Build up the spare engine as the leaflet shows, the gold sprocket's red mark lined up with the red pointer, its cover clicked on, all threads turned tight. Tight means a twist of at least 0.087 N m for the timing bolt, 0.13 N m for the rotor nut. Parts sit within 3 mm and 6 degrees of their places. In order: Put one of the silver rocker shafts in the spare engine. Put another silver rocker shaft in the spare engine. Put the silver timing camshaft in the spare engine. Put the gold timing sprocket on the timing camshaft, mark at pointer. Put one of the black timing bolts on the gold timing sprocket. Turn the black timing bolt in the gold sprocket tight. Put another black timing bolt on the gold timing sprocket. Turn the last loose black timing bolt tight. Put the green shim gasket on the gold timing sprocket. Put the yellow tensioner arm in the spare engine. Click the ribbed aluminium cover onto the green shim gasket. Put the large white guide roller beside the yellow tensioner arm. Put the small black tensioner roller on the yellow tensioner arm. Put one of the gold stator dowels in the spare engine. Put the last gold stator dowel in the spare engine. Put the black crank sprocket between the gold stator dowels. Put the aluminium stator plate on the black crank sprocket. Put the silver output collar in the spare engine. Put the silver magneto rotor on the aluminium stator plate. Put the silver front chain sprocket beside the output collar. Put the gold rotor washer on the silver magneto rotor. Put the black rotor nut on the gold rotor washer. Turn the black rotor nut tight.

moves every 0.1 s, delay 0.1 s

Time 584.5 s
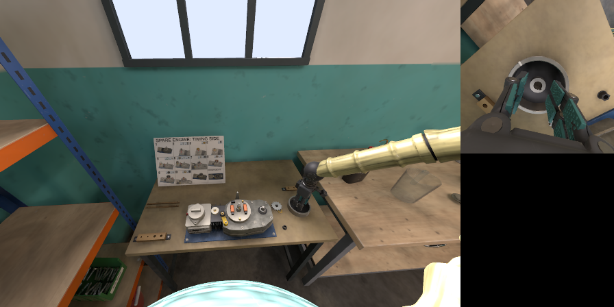C538 R593682371500600499426500433045e652537312

R500510499e499506505
Re499501501
hold
R499499499500500500460
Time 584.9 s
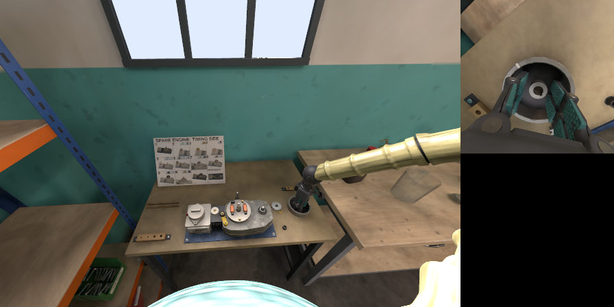C538 R593684371500600500426500432045e651539314

R499500499500500500460
R500500500500500500460
R500500500500500500470
hold
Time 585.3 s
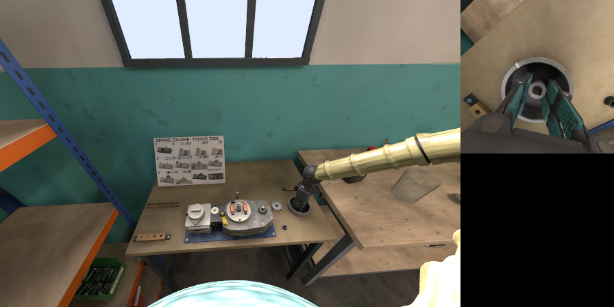C538 R592684371500600499427499432029e651539313

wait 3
R499487500500497500500
R498472500500492500500e506488486
R496455500501486500500e508482478
R493443499501481499500e508479474
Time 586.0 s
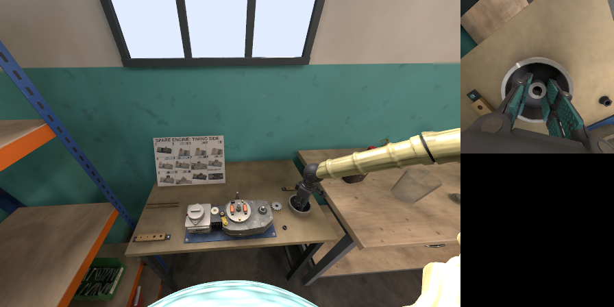C538 R592678370500600499433499426029e653535307

R488441498500478499500e506480476
R483445497500478500500e502482481
R475452496500478500500e497482489
R467458494500478500500
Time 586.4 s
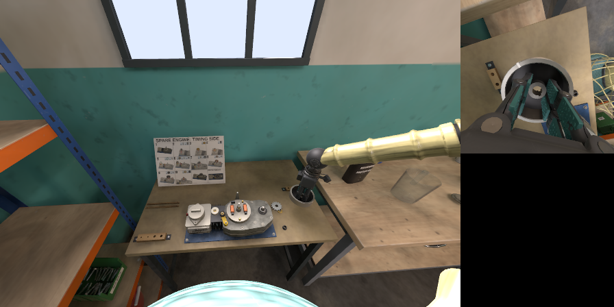C538 R587655369500600500459500409029e655526299

R458468492500478500500
R451479491500478500500e478484518
R448489490500478500500e474488525
R447495490500478500500e470490529
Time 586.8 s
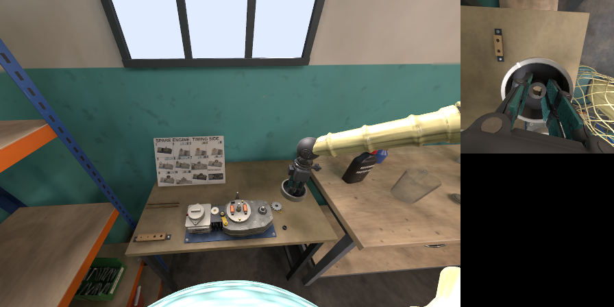C538 R569645366501600499491499400029e646519307

R447497489500478500500e468491530
R447496489500478501500e466492529
R446495489500478501500e464493529
R446496489500478501500e463494529
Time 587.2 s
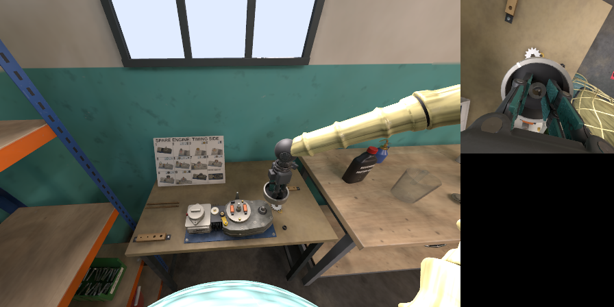C538 R547645361501600499524499403029e631516320

R447497489500478500500e461494528
R448497489500478500500e460496527
R447496489500478501500e459498525
R449497489500480501500e460499523
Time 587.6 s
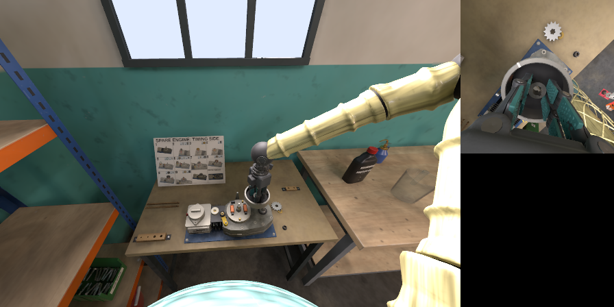C538 R525645357502600499554498416029e613514332

R462501492500485501500
R476505495500490501500
R489503497500495501500
hold
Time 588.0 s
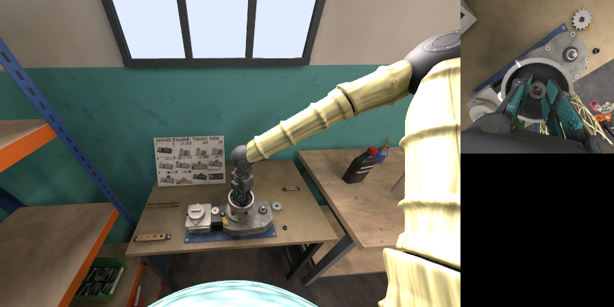C538 R511647354501600499570499429029e603515339

hold
hold
hold
R499498500500497500500
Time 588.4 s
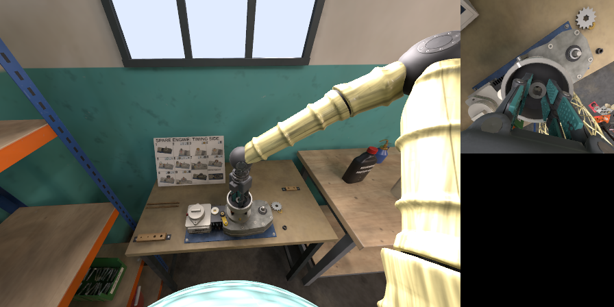C538 R510647354501600499570499429029e603515339

R499500499500494500500
R499503499500495500500
R499506499
R499506499
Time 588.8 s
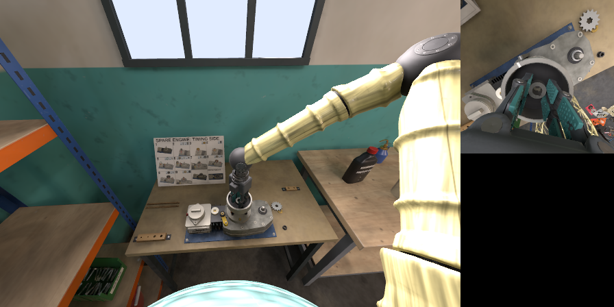C538 R510649354501600499575499433029e602516340

R500505499
hold
hold
hold
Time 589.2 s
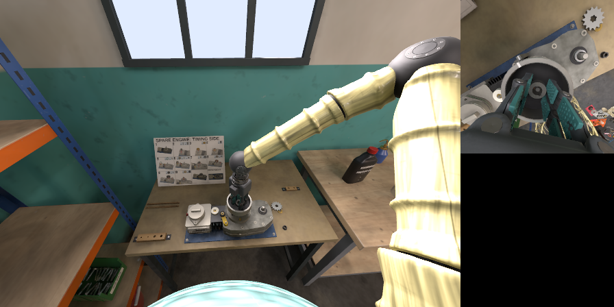C538 R510652353501600499575499433029e601517341

hold
hold
R499498500
hold
R500500500e502504501
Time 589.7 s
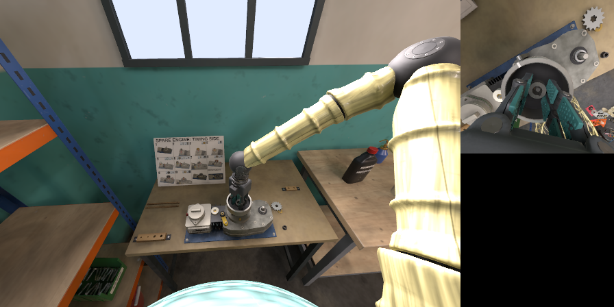C538 R510652354501600499575499433029e601517341

R500502499
R500503499
R500497499
hold
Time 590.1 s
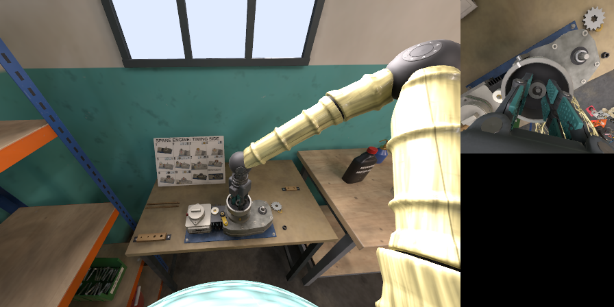C538 R510652354501600499575499433029e601518342

hold
hold
hold
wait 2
R500499499
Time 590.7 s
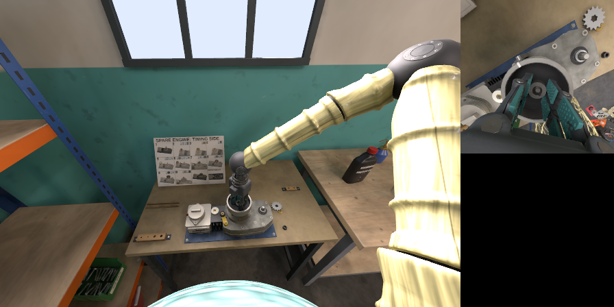C538 R510652354501600499575499433029e601518341

R500501498501500501500
R500503499
R500503499
R499502499
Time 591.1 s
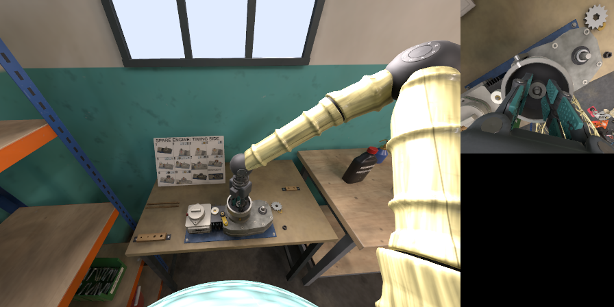C538 R510655353500600500575500433029e601519342

R499502499
R500502500
R500502500
R500501499
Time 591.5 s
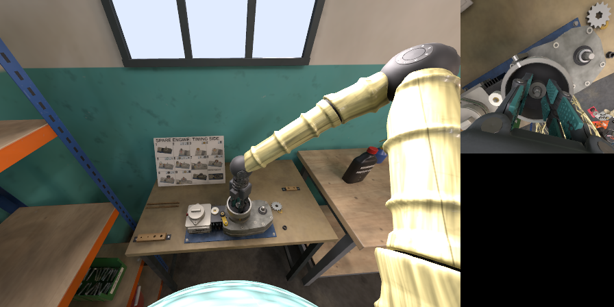C538 R510657353500600500575500433029e600520343

hold
hold
R500497500
hold
hold
